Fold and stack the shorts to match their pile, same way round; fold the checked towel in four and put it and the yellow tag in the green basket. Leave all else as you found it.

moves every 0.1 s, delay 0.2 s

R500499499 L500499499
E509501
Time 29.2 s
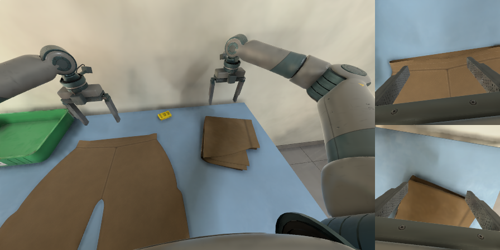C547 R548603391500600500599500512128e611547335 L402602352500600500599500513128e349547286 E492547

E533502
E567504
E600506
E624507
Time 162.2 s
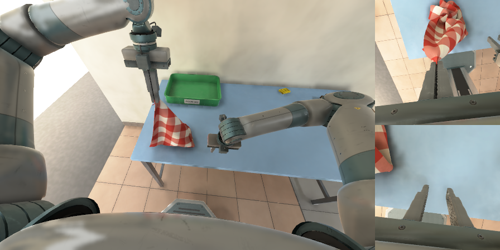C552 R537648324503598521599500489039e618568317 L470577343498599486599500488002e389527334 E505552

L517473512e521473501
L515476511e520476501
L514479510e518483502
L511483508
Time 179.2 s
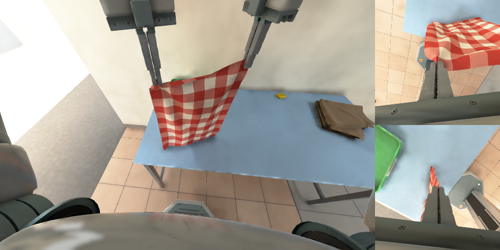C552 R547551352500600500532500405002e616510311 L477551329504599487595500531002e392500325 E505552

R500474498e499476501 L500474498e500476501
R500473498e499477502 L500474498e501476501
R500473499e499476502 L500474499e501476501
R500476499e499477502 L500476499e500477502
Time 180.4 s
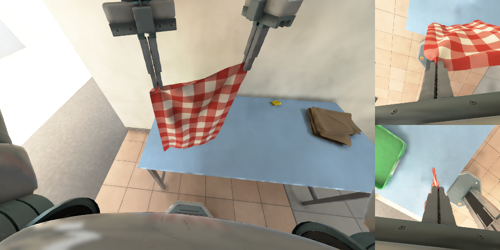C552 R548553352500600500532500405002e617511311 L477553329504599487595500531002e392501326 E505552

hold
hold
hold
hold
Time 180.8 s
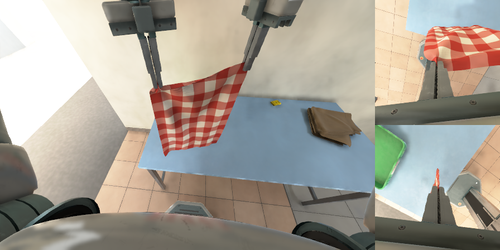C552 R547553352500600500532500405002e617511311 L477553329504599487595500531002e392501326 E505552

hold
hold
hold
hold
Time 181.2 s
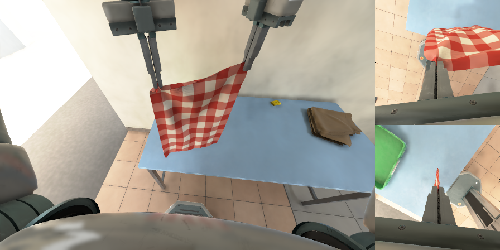C552 R547553352500600500532500405002e617511311 L477553329504599487595500531002e392501325 E505552

hold
hold
hold
hold
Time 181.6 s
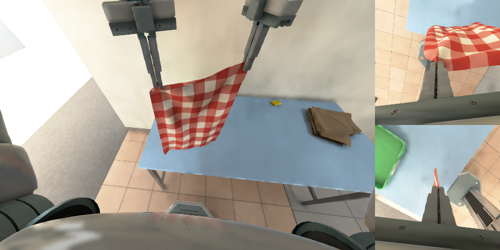C552 R547553352500600500532500405002e617511311 L477553329504599487595500531002e392501325 E505552

hold
hold
hold
hold
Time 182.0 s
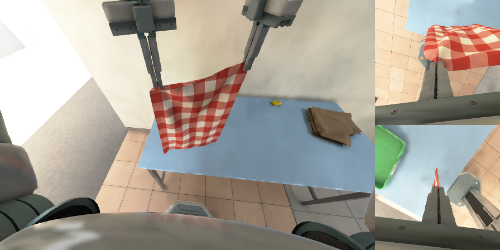C552 R547553352500600500532500405002e617511311 L477553329504599487595500531002e392501325 E505552

hold
hold
hold
hold
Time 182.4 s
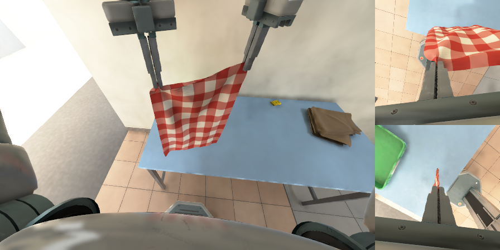C552 R547553352500600500532500405002e617511311 L477553329504599487595500531002e392501325 E505552

hold
hold
hold
hold
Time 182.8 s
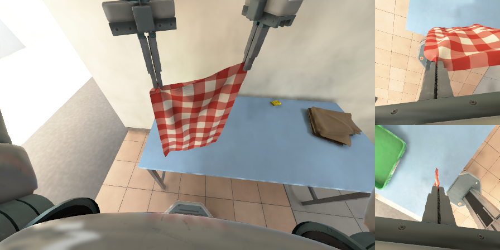C552 R547553352500600500532500405002e617511311 L477553329504599487595500531002e392501325 E505552

hold
hold
hold
hold
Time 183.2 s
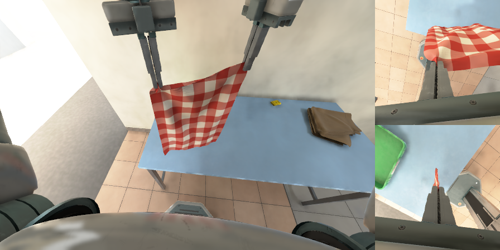C552 R547553352500600500532500405002e617511311 L477553329504599487595500531002e392501325 E505552

hold
R501503495 L501502495
R502506491e506498495 L503506491
R504510487e510494490 L505509487
R505510485e511489486 L506511485
R505512483e511490486 L506512484
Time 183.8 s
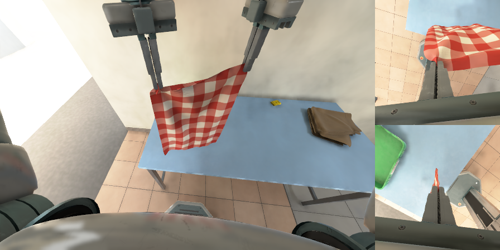C552 R548554351501600500532500405002e618511311 L478554328504599487595500531002e392501325 E505552

R505513484e511496489 L506513484
R505514485499500501500e511502492 L505514485499500499500
R504515486 L505515486
R503516488 L504516488
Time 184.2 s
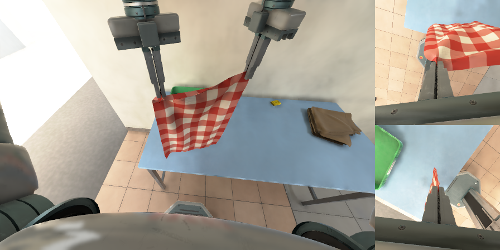C552 R549558347501600501532500405002e622507306 L480558323504599487595500531002e393501327 E505552

R503516489 L503516490
R502516493 L502516493
R501516495 L500516496
R499516499 L499516499
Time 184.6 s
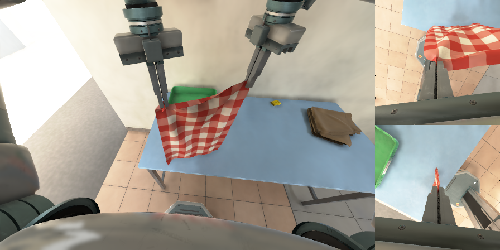C552 R551563343500600500532500405002e625510304 L481563320505599486595500531002e394503328 E505552

R498516502 L498516502
R497515505 L497516505
R497515507 L497515507
R496515511 L496514510
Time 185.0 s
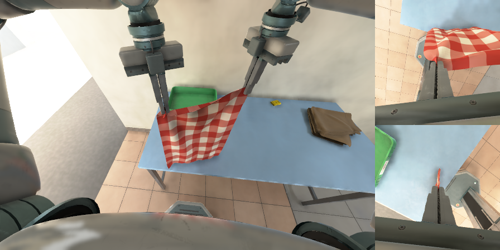C552 R551569342500600500532500405002e626513305 L481569319505599486595500531002e393506329 E505552

R494514514 L495514514501499500500
R492513520 L492514520
R490513524501500500500 L490513525
R489513528 L489513528
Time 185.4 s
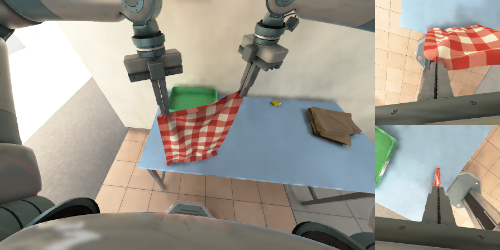C552 R550575346500600499532499405002e625516307 L480575323505599486595500531002e392510330 E505552

R489514529 L489513529
R490515528 L489515527
R491516526 L490517526e496513502
R492518523 L491518524
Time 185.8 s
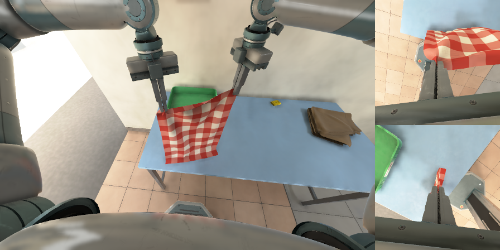C552 R546580355500600499532500405002e620519312 L477579332505599486595500532002e390516331 E505552

R492519522 L492519523
R492521522e484511513 L493521521
R492522521e484512513 L493522521
R492522521e484518514 L492523521
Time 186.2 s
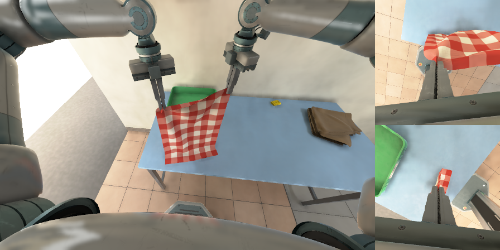C552 R544585363500600500532500405002e615523317 L474585340505599486595500532002e388520331 E505552

R493523521e485523514 L492523521
R493524520e485522513 L493524520
R493524520e484519512 L493524520
R493524520e482516512 L493524520
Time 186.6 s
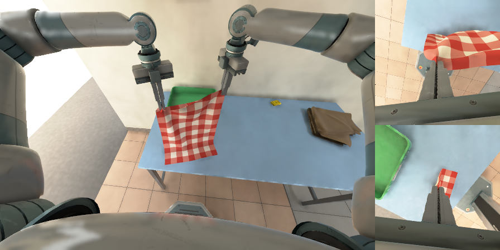C552 R541593371500600500532500405002e610528321 L472593348505599486595500532002e387526332 E505552

R493524519 L493524520
R493523519 L493523519
R493523519 L493523520
R493522520 L493522520
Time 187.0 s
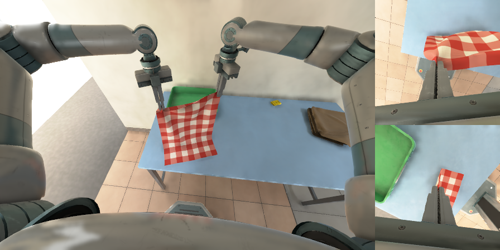C552 R539602378500600500532500405002e605533325 L469601355505599486595500532002e387531333 E505552

R493521520 L493521520
R493520519 L493520519
R493519519 L494520518
R494519518 L494519518
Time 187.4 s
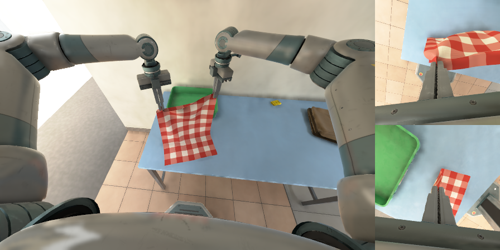C552 R536610386500600500532500405002e599539328 L467610362505599486595500532002e387536334 E505552

R494518518 L494518518
R494518517 L494517518
R494518517 L495517517e508509505
R495516516 L495517516
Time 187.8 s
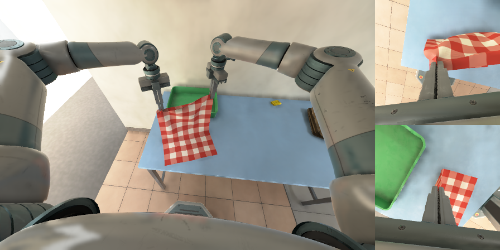C552 R534618393500600500532500405002e592543331 L464618370505599486595500532002e388540335 E505552

R495516515 L495516516
R495515514 L495515515
R495514514 L495514514
R496513513 L495514513
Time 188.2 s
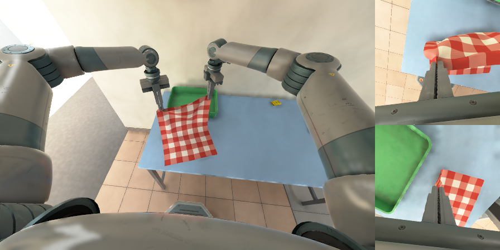C552 R532624399500600500532500405002e586548333 L462624376505599486595500532002e390543336 E505552

R496513512 L496513513
R496512511 L496512512
R496511510 L497510510
R497510509 L497509509
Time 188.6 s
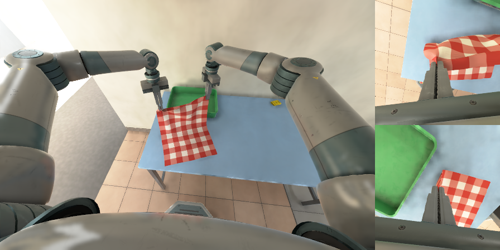C552 R530629405500600500532500405002e579552335 L461629381505599486595500532002e392547337 E505552

R498508509 L497508508
R498507508 L498507508
R498506506 L498506506
R499504503 L499504504
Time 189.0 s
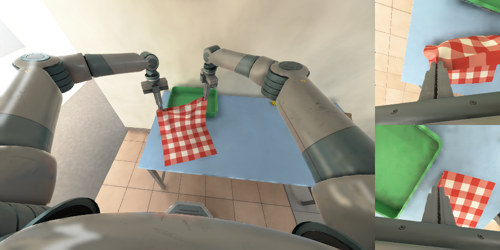C552 R529633409500600500532500405002e573555335 L459633385505599487595500532002e393549338 E505552

hold
hold
hold
hold
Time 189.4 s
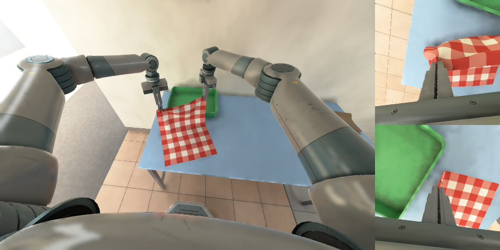C552 R528635411500600500532500405002e569556336 L459635387505599487595499532002e394551338 E505552

hold
R502499497 L502498499
hold
L502498498
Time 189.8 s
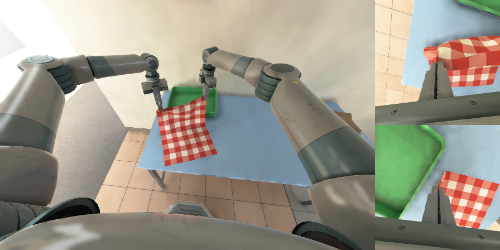C552 R528635411500600500532500405002e569556336 L459635387505599487595500532002e394551338 E505552

R502498497
hold
hold
hold
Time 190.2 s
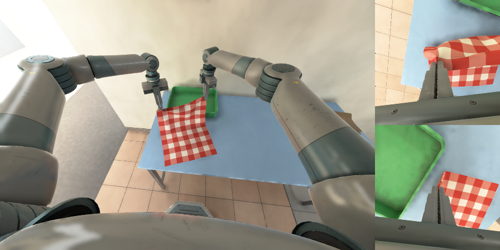C552 R528635411500600500532500405002e570556336 L459635387505599487595500532002e394550338 E505552

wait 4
R502499495500501500500e499498499 L502499497500501500500
R503499492501502500500 L502499495500502500500
R504499489502502501500 L503499493
R504500487503502501500 L504499492500503500500
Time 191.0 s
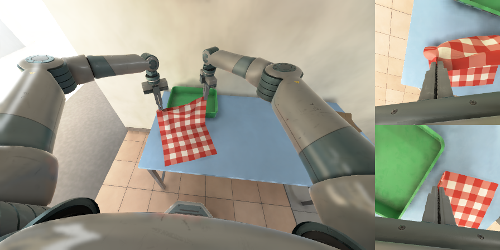C552 R528635410500600500531500405002e571556336 L459635387505599487595499532002e394550338 E505552

R505500486503503501500 L504500490500503500500
R505501484503503501500 L504501489500504500500
R505502483503504502500 L504502488500503500500e502499501
R505503482504504502500 L504503487500503500500
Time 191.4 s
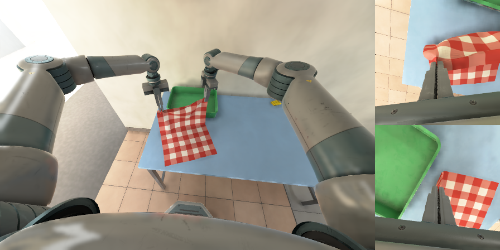C552 R529635407499600503529503404002e578554335 L460635385505599487596499529002e394550338 E505552

R506505482505503502500 L505504486501503501500
R505507481505502502500 L505507485
R505509481506501502500 L505510484502501501500
R505512481507500502500 L505512483503500500500
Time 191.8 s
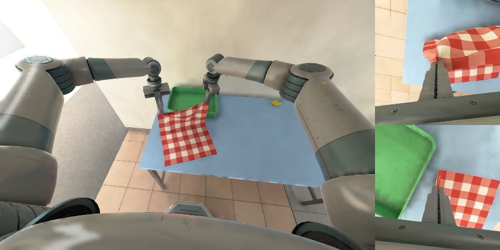C552 R531638401498600509524509403002e588554332 L461637380504599487597500524002e393551338 E505552

R505514481507500502500 L505514482504500500500
R505516481507500502500 L506515481504500500500
R505516480507500502500 L506516481503500501500
R505517480507500502500e521509490 L506517481503500501500
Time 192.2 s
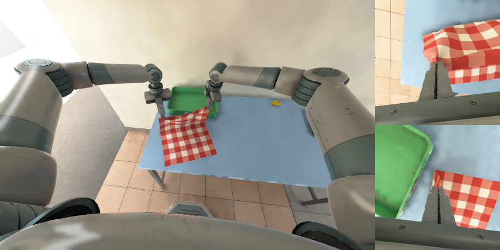C552 R532642395496598517523518404002e598556329 L463642375503600491597499524002e391552337 E505552

R505517480508500502500e520509490 L505517481503500501500
R505517480508500502500 L505517480504500501500
R505518479507500502500 L505517480504500501500e501507500
R505519479507500502500 L506518479504500501500e503507501
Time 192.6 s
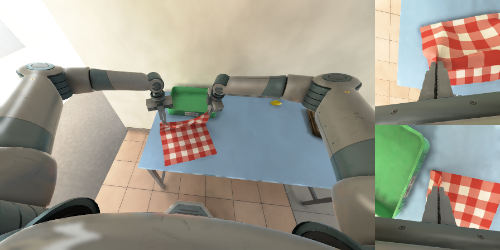C552 R534647388494596526522527406002e605558325 L464647369502600494597500524002e390555337 E505552

R505520479507500502500 L506519479503500501500
R505520480508500502500 L506519480503500501500
R505519480508499502500 L505519480504500501500
R504519480508500502500e516527484 L505519480504500501500
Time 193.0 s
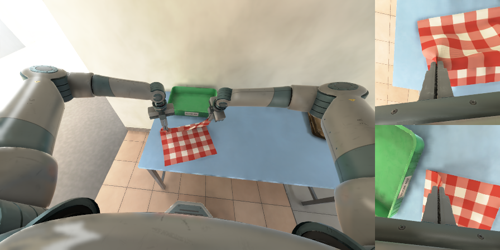C552 R536654382492594534522535409002e612563322 L466654362501600499597500524002e390557337 E505552

R504519479508500502500e517535480 L505519479504500501500
R504519479508500502500e517541476 L505519479504500501500
R505518480507500502500e516543474 L506519479504500501500
R505518480507500502500e514542473 L506519480504500501500
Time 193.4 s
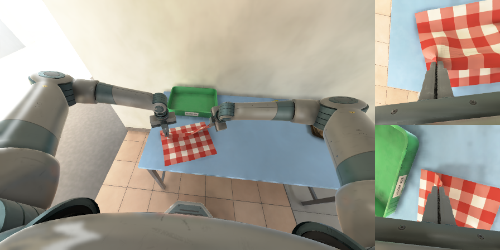C552 R537661375490590543521544413002e618572316 L468661356499600503597500524002e391561336 E505552

R504518480506500502500e513541472 L505518481504500501500
R505518480506500502500e511540470 L504518481504500501500
R504517481506500502500e510539469 L504517481
R505517482506500501500e508538468 L505516481503500500500
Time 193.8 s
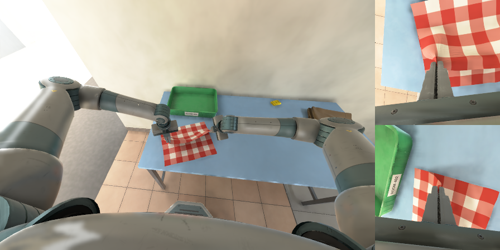C552 R538668368488586549520551416002e623586307 L469668349498600508597500524002e393566337 E505552

R504516482506500501500e506536468 L505516482503500501500
R504516483506500501500e505534468 L504516483504500501500
R504515483506500501500e505532467 L503515483504500501500
R503515484505500501500e503531467 L503514484
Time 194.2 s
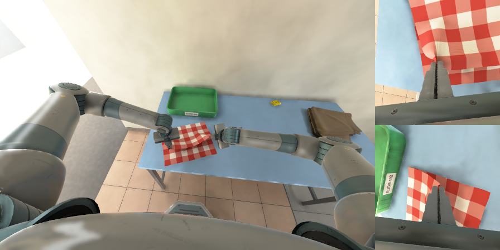C552 R540673363486583554519556419002e626599296 L471673344498599511597500524002e395572337 E505552

R503513485505500501500e502529467 L504513485503500500500
R503513486505500501500e501527468 L504513486503500501500
R503512486505500501500e501523470 L503512486503500501500
R503511487504500501500e501519474 L502511487
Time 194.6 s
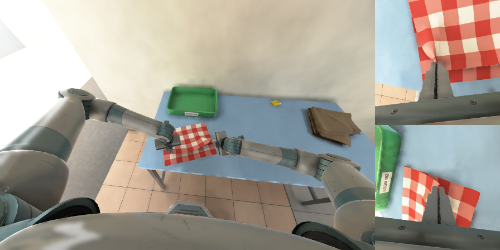C552 R541679358485579559519561423002e627610285 L472679338497599516597499524002e397577336 E505552

R502509488504500501500e501516477 L502509489502500500500
R502508490503500501500e500515479 L502509490502500500500
R501507491503500501500e499513481 L502508491
R501506493503500501500e499511483 L502506492502500500500
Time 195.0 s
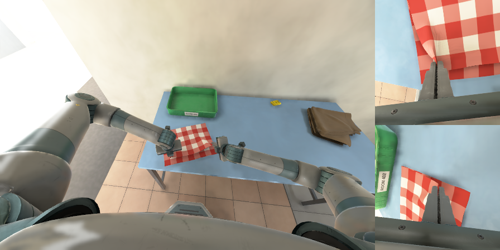C552 R542683354484576563518565426002e628617275 L473683334496598518597500524002e399582336 E505552

R501504494e498507489 L501504494
Re499504494
hold
hold
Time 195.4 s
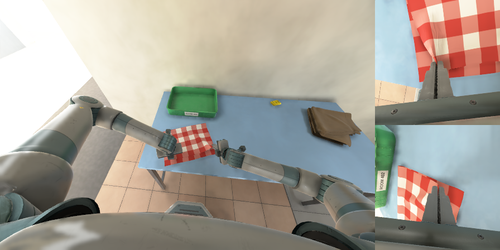C552 R543685351484574565517567428002e628621269 L474685332496598520597499524002e401585335 E505552

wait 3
R499499500 L498499500
R498499501
hold
R499499500
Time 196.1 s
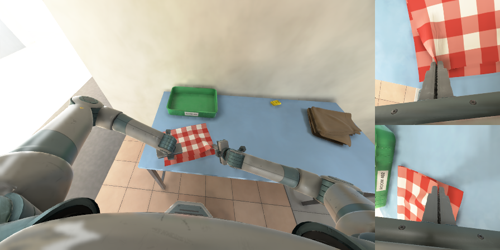C552 R543685351484574565517567428002e628621268 L474685332496598520597499524002e401585335 E505552

L500500499
hold
L500500498
R500499497 L500500496
R500500496e498506493 L501500494
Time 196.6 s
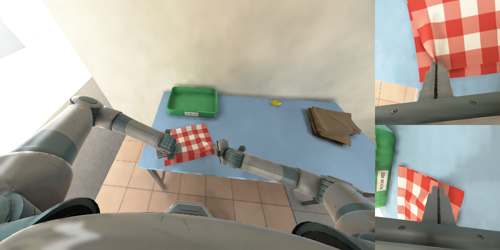C552 R542685352484574565517567428002e627621269 L473685332496598520597499524002e400585335 E505552

R501500494501500500500e498508488 L502501491
R501500493502500500500e498509485 L502502490
R501501491e499507486 L502504489
R502502491502500500500 L502505489
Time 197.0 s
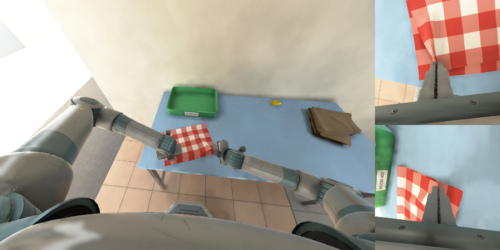C552 R543686351484574565517567428002e627622267 L474686330496598520597499524002e401586335 E505552

R502503492502500500500 L502506490
R502503493502500501500e499506487 L502507493
R501504493502501501500e497509484 L501508495
R501504494e496510483 L501508496
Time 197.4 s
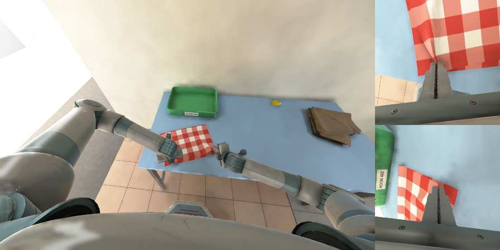C552 R543686348484573566517568429002e627624262 L474688328496598520597499524002e402589334 E505552

R500504494502500500500 L500507497
R500503496502500500500 L500506498500500500510
L498504499500500500506
L497502499
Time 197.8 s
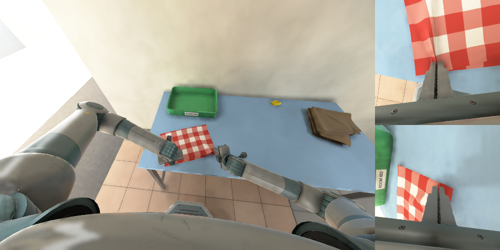C552 R544688346483572568516570430002e626627257 L475690326496598520597499524002e403591334 E505552

R500499499 L495500499
L495500498500500500511
L495500498
L496500498500500500506
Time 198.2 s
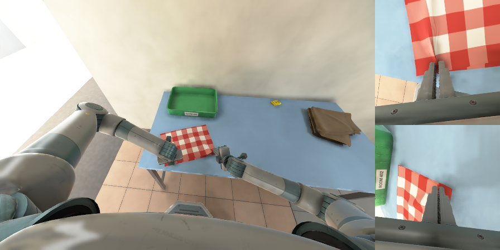C552 R544689346483571569516571431002e626628255 L474692326496598520597499524007e402592333 E505552

L495500498
R500499499500500500510 L495500498500500500506
R500498499500500500506 L495500498
R500497499500500500508 L495500498500500501506
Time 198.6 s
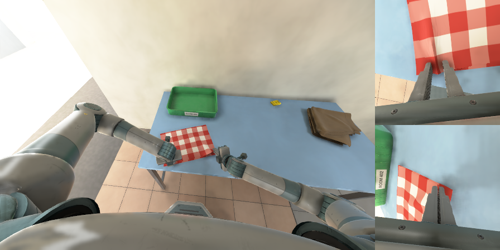C552 R544689346483571569516571431002e626628255 L473692326496598520597499524024e401592333 E505552

L495500498
R500497499500500500511 L495500498500500500506
R500497499 L495500498e498497500
R499497499500500500506 L495500498500500500506
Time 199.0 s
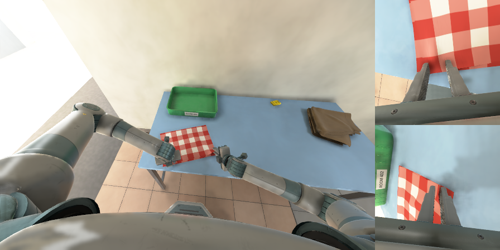C552 R544688346483571568516570431019e626628255 L471692325495598520597500524042e400591332 E505552

R499497499 L495500498
L496500498
R500497499
R500498499
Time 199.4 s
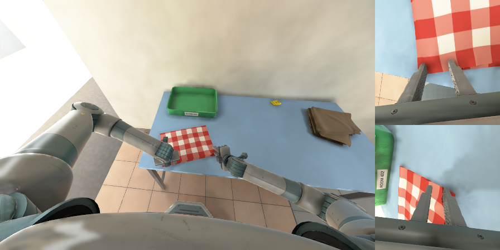C552 R544688346483571568516570431024e627627256 L470692325495598520597500524048e399590332 E505552

hold
hold
R501497493 L499496499
R503495487499500499500 L499491498
R504492480498500499500 L499486498
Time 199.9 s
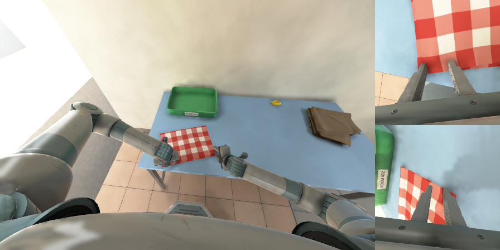C552 R544687346483571568516570431024e627627256 L469692325495598520597500524048e398590332 E505552

R505489478496500499507 L499481497
R504486482493500499500e509490507 L499479496499500500500
R503484487490500498515e507488518 L499476496498500499504
R502482493488500497500e503487528 L500475496497500499500
